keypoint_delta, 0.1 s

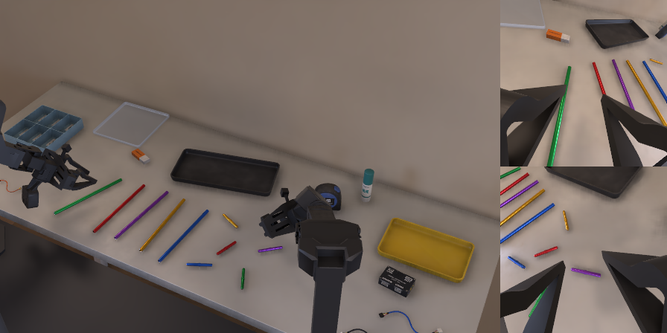R 49 1062 1047, -38 79 48, 81 4 59, 48. L -418 1062 1215, 64 67 39, 58 -8 -81, 45. Camera 1144, 0 65 76, 100 1 0

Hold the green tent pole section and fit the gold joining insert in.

R463512527503504494500501498 L505507500490508504494505496
